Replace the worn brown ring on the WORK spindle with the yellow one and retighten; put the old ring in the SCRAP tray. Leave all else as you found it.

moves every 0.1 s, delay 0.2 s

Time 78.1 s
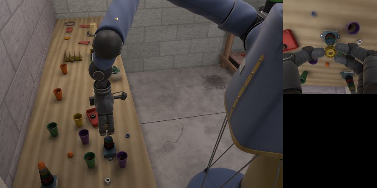C538 R468665411499600500518500402021t500477658i515521660m485521660e501542507

R501501499
R501504499
R501506500500499499500
R501508500
R501509499
R501510499
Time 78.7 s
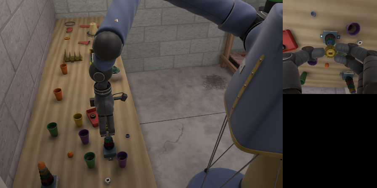C538 R468668411500600500519500402021t500477658i515521660m485521660e500544507

R501510499m500495498
R501510499
R501510499
R501510499
R501510499
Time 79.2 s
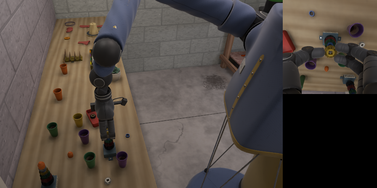C538 R468674411501600500519500402021t500477658i515520660m485521660e498548507

R501510499
R501508499
R501504499t500503499m500497498
R501501499t500501500i500499500m500499500
Rt500499500i500501500m500501500
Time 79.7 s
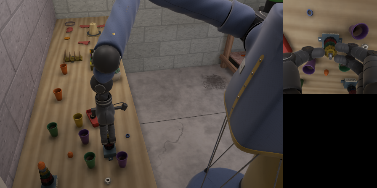C538 R468679411501600500519500402021t500477658i515520660m485521660e497552507

Rt500498500i500502500m500502500
Rt500497500i500504500m500504500
Rt500496500i500504500m500504500
Ri500504500m500504500
Rt500499500m500502500
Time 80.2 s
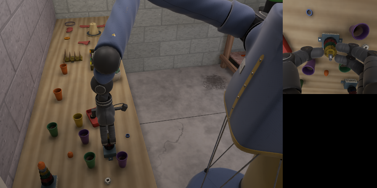C538 R468679411500600500519500402026t500474659i515523661m485523660e497552507

hold
hold
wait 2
R500495499e501496499
R501489499
R501479499
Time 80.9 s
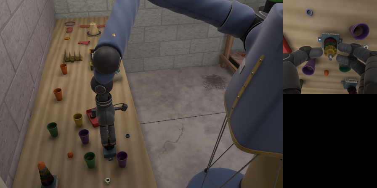C538 R468679411500600500519500402031t500473659i515526661m485526660e497551506

R502472500
R505470505
R509475510t500505500i500495500m500495500
R516489518t500506500e508490520
R521505524i500494500m500495500
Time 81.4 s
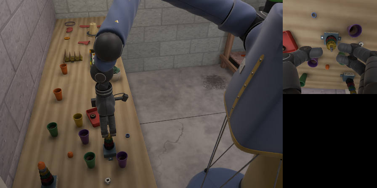C538 R470666413500600500520500402029t500473659i515526661m485525660e501543511

R523521527t500500499i500499499m500499499
R522533526t500501499i500498499m500498499
R520540523t500498500m500499500
R517543520t500500499i500497499m500498499e495528516
R514541515t500502500i500499500m500499500e495526511
